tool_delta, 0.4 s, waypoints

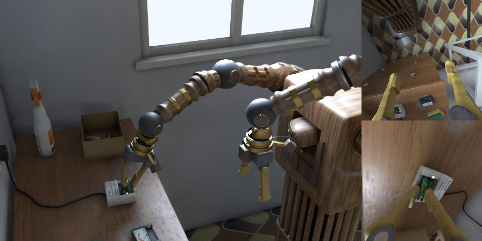R -164 782 960, -36 93 -10, -85 -37 -38, 12. L 189 668 812, 0 100 0, 33 0 -94, 100. Camera 824, 0 51 86, 100 0 0

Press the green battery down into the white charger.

R500500499500500500515 L500500500500500500500
